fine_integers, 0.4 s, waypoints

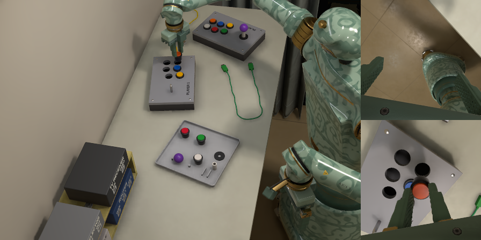R 508 -539 119, 1 1 -100, -87 -48 -1, 24. L 409 338 269, 0 0 -100, 0 -100 0, 110. Base. Camera 786 951 1426, -11 -65 -75, -96 26 -8
50810,-53868,11916,-26950,15873,-7,2434,40885,33790,26892,31410,15,16,11000,0,0,0

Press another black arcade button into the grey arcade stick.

51044,-55317,11171,-26989,15937,-98,1394,40874,33856,26885,31413,15,21,11000,8,-15,8
